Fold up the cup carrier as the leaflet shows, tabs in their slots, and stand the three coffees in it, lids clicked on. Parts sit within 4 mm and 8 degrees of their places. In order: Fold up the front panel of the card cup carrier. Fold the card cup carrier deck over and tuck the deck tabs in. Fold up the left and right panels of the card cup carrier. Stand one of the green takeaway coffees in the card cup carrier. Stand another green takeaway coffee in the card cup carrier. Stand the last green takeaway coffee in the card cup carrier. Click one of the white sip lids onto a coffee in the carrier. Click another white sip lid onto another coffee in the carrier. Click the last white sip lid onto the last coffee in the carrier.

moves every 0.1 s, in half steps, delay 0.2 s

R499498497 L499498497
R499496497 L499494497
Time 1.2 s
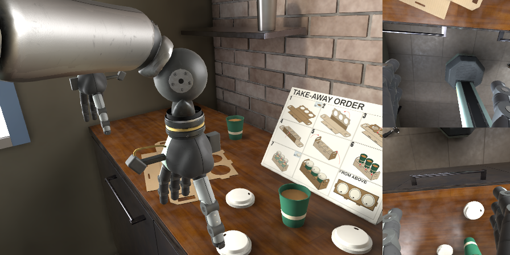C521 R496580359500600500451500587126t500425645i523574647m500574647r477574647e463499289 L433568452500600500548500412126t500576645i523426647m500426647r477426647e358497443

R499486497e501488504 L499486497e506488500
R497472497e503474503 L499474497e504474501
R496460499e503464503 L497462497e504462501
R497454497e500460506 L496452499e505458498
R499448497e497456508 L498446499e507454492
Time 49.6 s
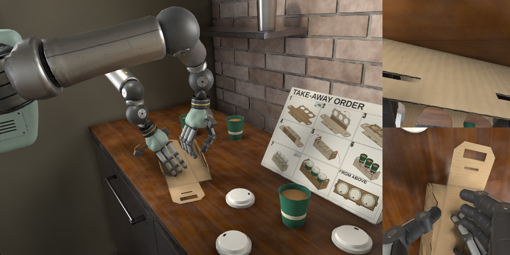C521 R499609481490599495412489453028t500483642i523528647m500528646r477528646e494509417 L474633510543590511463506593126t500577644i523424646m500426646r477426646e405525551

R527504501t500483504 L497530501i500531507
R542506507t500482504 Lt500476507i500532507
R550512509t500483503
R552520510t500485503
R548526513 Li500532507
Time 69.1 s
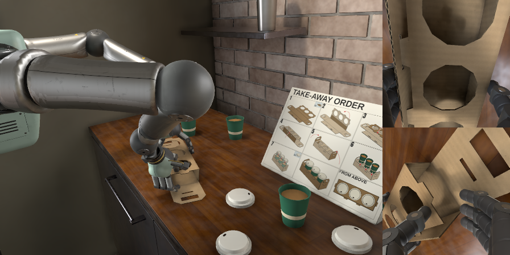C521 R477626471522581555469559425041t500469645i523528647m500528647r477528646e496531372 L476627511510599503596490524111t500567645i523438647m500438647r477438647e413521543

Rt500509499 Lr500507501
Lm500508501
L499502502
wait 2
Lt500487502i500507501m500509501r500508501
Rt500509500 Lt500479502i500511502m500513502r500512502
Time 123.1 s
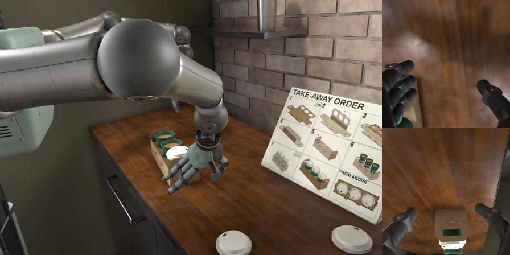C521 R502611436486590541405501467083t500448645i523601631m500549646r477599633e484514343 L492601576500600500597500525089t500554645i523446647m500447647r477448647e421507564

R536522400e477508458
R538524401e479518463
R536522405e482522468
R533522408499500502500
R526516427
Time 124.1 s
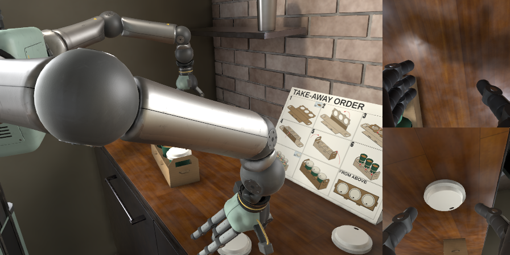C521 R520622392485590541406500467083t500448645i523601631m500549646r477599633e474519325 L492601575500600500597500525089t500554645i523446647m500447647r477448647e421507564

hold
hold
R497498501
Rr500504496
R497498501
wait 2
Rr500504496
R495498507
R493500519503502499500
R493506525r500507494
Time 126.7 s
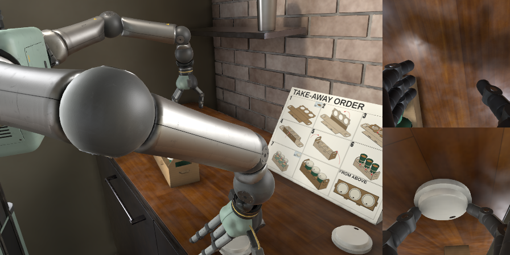C521 R518631400486590542405500468065t500454645i523599633m500536646r477596635e477524329 L492601575500600500597500525089t500554645i523446647m500447647r477448647e421507564

hold
Rr500500499
R496488501r500497502
R495466502r500496503
R491444518
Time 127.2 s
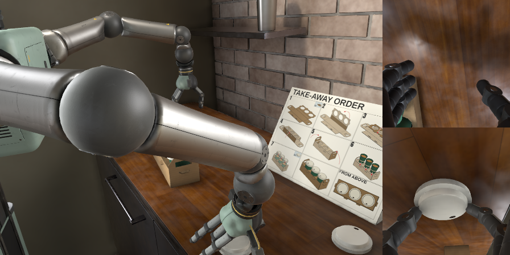C521 R518631400486590542405500468064t500455645i523596635m500536647r477596635e477524329 L492601575500600500597500525089t500554645i523446647m500447647r477448647e421507564

R482434545
R473432565
R469430576
R469426582
R467428582
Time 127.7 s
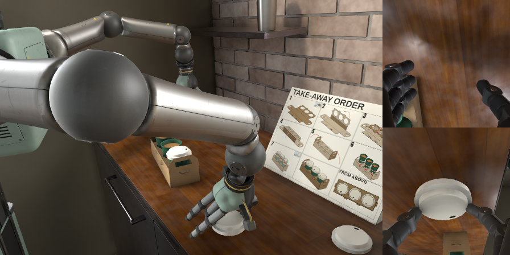C521 R514618408487590542405501468064t500455645i523596635m500536647r477592638e476519328 L492601575500600500597500525089t500554645i523446647m500447647r477448647e421507564

R465430585
R465438587
R462452595e529476561
R460474600e532484571
R459486604e532492582
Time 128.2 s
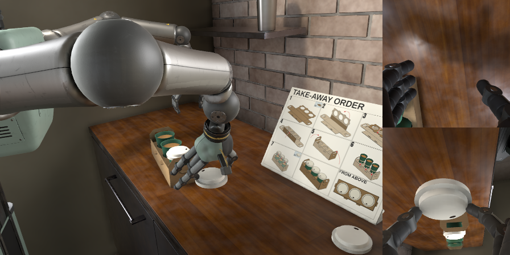C521 R505599432487590542405501468064t500455645i523596635m500536647r477592638e481512337 L492601575500600500597500525089t500554645i523446647m500447647r477448647e421507564

R456494605
R459496604
R457498603
R459496602
R459496602e510500603
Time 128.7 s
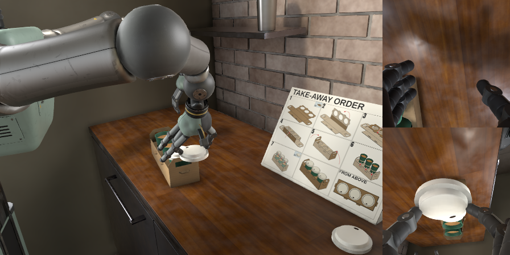C521 R494595460486590542405500468064t500455645i523596635m500536647r477592638e489510359 L492601576500600500597500525089t500554645i523446647m500447647r477448647e421506564

R459496604
R459496604
R457498603
R459496602501500498500
R461496590
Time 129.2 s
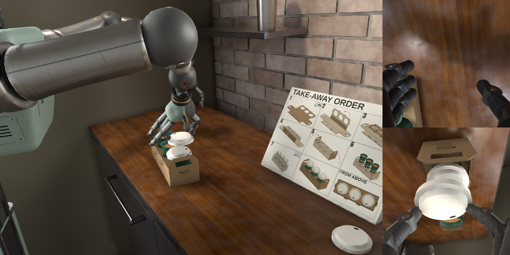C521 R483595489486590542405500468064t500455645i523596635m500536647r477592638e491510386 L492601576500600500597500525089t500554645i523446647m500447647r477448647e421506564

R469496570
R481496540e486500544
R493496514e493498519
Re498500506
hold
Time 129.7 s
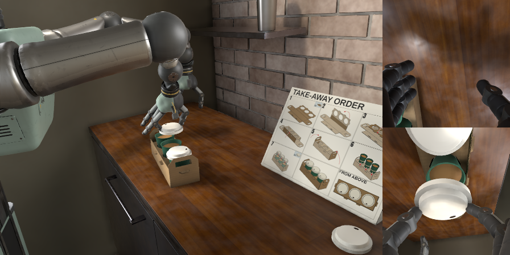C521 R474594511486590541405500468064t500455645i523596635m500536647r477592638e486511407 L492601576500600500597500525089t500554645i523446647m500447647r477448647e421506564

hold
hold
hold
R498500495
hold
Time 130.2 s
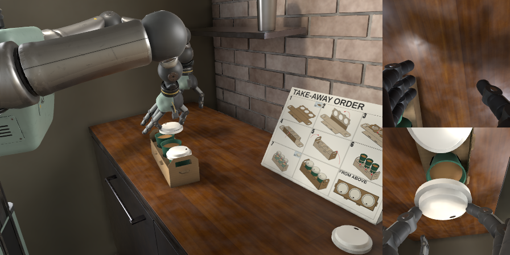C521 R474594511486590542405500468064t500455645i523596635m500536647r477592638e486511407 L492601576500600500597500525089t500554645i523446647m500447647r477448647e421506564

hold
hold
hold
R494512498
R492528497
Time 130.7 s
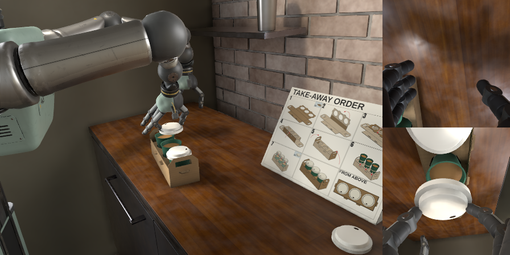C521 R474594511486590542405500468064t500455645i523596635m500536647r477592638e486511407 L492601576500600500597500525089t500554645i523446647m500447647r477448647e421506564

R492534497500502500500
R495532496
R495532496
R494530498500502500500
R497524497
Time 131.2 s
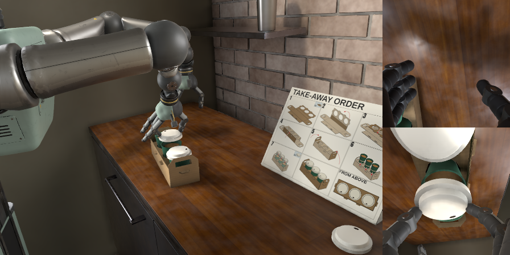C521 R473602511486590542405500469064t500455645i523596635m500536647r477592638e486516408 L492601576500600500597500525089t500554645i523446647m500447647r477448647e421506564

R499520497
R499518496
R497516497
R497514497
R499520497
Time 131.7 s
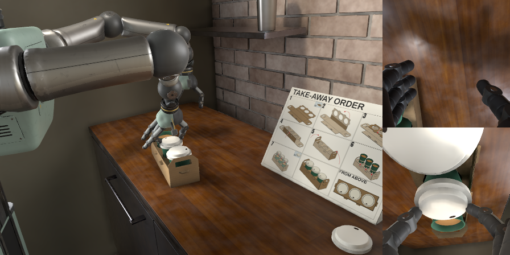C521 R473608511487590542405500470063t500455645i523596635m500536647r477592638e486520409 L492601576500600500597500525089t500554645i523446647m500447647r477448647e421506564

R499524497
R499528496i500499500m500494500r500499500
R499528496
Ri500498501
Ri500496503
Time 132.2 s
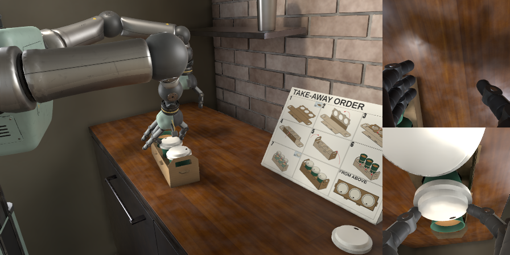C521 R472609511485589543405499470065t500454645i523595635m500537645r477591638e486521409 L492601575500600500597500525089t500554645i523446647m500447647r477448647e422506564

hold
hold
R498518495
R498510495
R497502497
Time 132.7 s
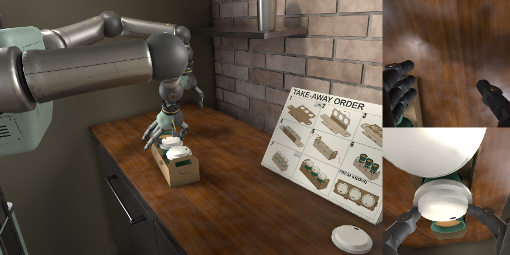C521 R473609511485589542405498470065t500454645i523591638m500537644r477591638e486522409 L492601575500600500597500525089t500554645i523446647m500447647r477448647e422507564

R497496497t500503500m500495501
Rt500501500m500498500
Rt500499500m500500499
Rm500501499
Rt500499500m500502499
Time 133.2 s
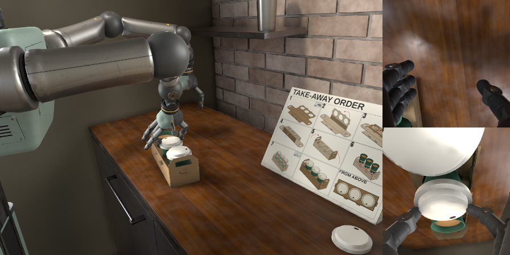C521 R473609511486590542405499470065t500454645i523591638m500536646r477591638e486521409 L492601576500600500597500525089t500554645i523446647m500447647r477448647e422506564

Rt500499500
R499496497t500496500m500504500
Rt500492500i500504497m500509501r500504498
Ri500507494m500511501r500508495
Rt500496500i500509493m500509501r500509494
Rt500499500i500508494m500505501r500507494
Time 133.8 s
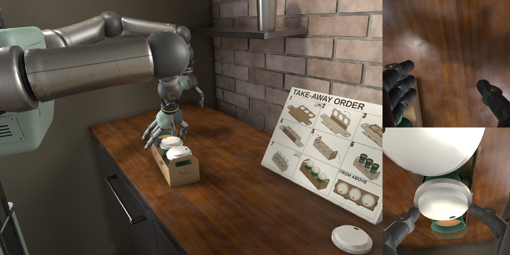C521 R473609511487590542405500470073t500450645i523591638m500541645r477592637e486521409 L492601576500600500597500525089t500554645i523446647m500447647r477448647e421506564

Rt500502500
Ri500503498r500503497
Rr500503498
hold
Ri500501499r500504496
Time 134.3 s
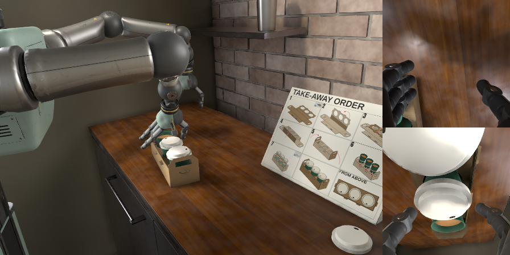C521 R473609511487590542405500470085t500448645i523602630m500550646r477599633e486521409 L492601576500600500597500525089t500554645i523446647m500447647r477448647e421506564

R497496497r500502498e499492504
R499474497
R502452494i500502498
R517448476498506499500
R535458455496514501500
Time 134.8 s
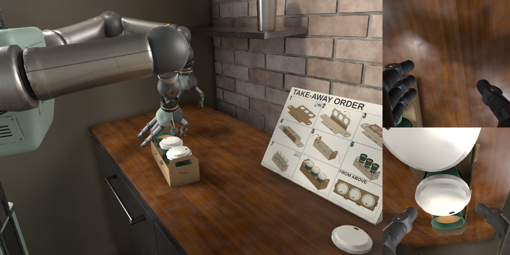C521 R473605511487590542405500470084t500448645i523601631m500550646r477602629e486518409 L492601576500600500597500525089t500554645i523446647m500447647r477448647e421506564

R555474435496524501500
R569494419496530501500
R577502411496532501500
R577502411496532501500
R575502414496530501500e506494436
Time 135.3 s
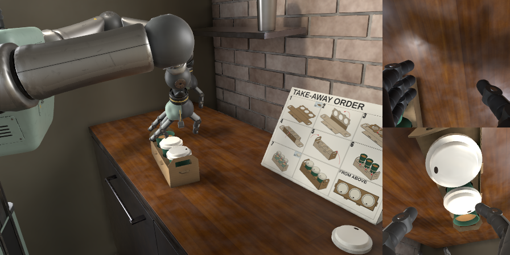C521 R487599496495591540401499488084t500448645i523601631m500550646r477602629e489513396 L492601576500600500597500525089t500554645i523446647m500447647r477448647e421506564

R576502412494532500500
R576500412494532500500
R577502411493532502500
R576502412494530500500
R578502411494532500500
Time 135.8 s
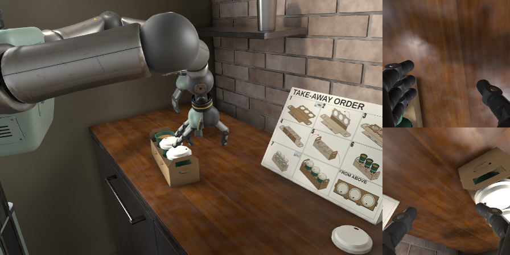C521 R509599473505593536402499518084t500448645i523601631m500550646r477602629e491512377 L492601576500600500597500525089t500554645i523446647m500447647r477448647e421507564

R575502414496532501500e495498460
R576502412496532499500e494494464
R576500412497532497500
R578500411499532497500
R576502412501532496500
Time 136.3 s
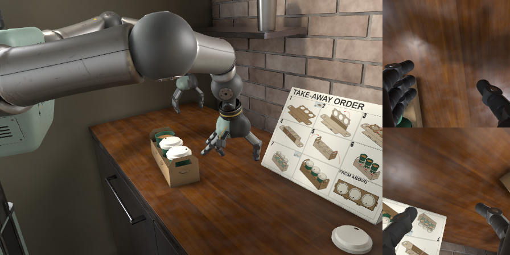C521 R531601449515595529411500546084t500448645i523601631m500550646r477602629e490512364 L492601576500600500597500525089t500554645i523446647m500447647r477448647e421507564

R576502412501532496500
R576502412501532496500
R576504412501532496500
R575514414502532494500
R571526419502532494500e501516498
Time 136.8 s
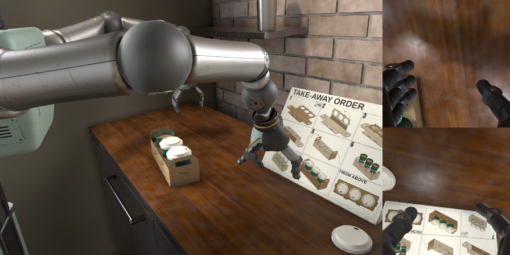C521 R553601426525594523430501571084t500448645i523601631m500550646r477602629e488514354 L492601575500600500597500525089t500554645i523446647m500447647r477448647e421507564

R569542420503532492500
R567552426505532493500
R562560427505530493500
R558558432505530491500
R545548444505524493500
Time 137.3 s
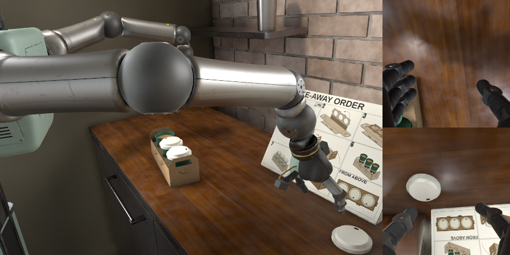C521 R573612405535592517454501589084t500448645i523601631m500550646r477602629e488521352 L492601575500600500597500525089t500554645i523446647m500447647r477448647e421507564

R533534461504516495500
R516516480501508496500
hold
hold
hold
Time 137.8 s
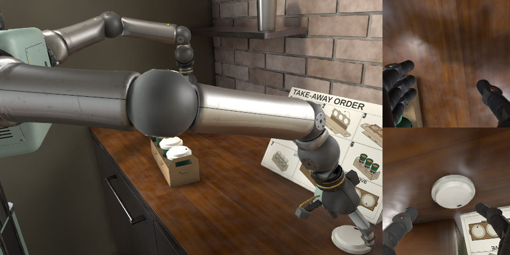C521 R583622394541590514469500595084t500448645i523601631m500550646r477602629e488530354 L492601575500600500597500525089t500554645i523446647m500447647r477448647e421507564

hold
hold
R497498514500502500500
R498500529
R501512526
R509524512
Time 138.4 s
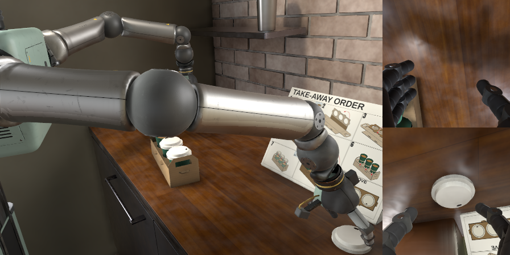C521 R583622395542590513469500595084t500448645i523601631m500550646r477602629e488530355 L492601575500600500597500525089t500554645i523446647m500447647r477448647e421507564

R512528502
R512528502t500502500i500502498m500498500
R509526503t500505500m500494500
R508524503t500509500m500491500
R504512501t500511500i500502498m500489500
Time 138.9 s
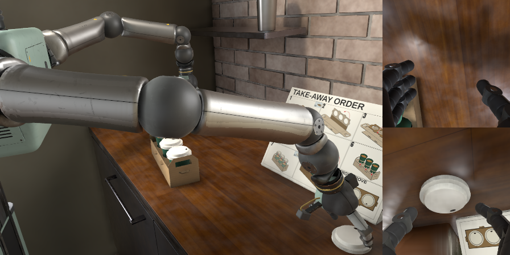C521 R586628399541590513470500595084t500448645i523601631m500550646r477602629e490535363 L492601575500600500597500525089t500554645i523446647m500447647r477448647e421507564

Rt500509500m500489500
Rt500507500m500488500
Rt500495500m500497500
R496498499t500497500i500500499m500495499r500496503
Rt500498500i500499501m500496499r500494505
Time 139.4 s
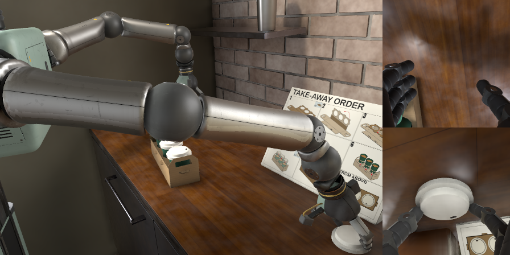C521 R587632399541590513470500595066t500457645i523600632m500540647r477602629e490538367 L492601576500600500597500525089t500554645i523446647m500447647r477448647e421507564

Rt500504500i500498502m500494500r500494505
Ri500499501m500495500r500495504
Ri500499501r500494504
Rr500495504
Ri500499501
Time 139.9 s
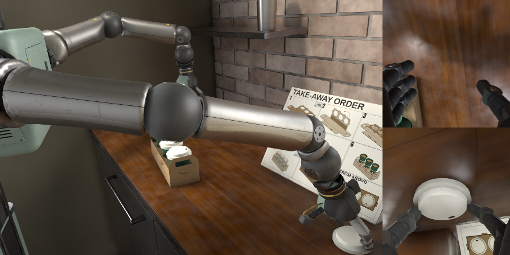C521 R587632400542590513470500595066t500454645i523598634m500538647r477596634e490538368 L492601576500600500597500525089t500554645i523446647m500447647r477448647e421507564

R494494498
R494476500
R490456505502496501500
R472444524502488501500
R455440543500482500500e497456467
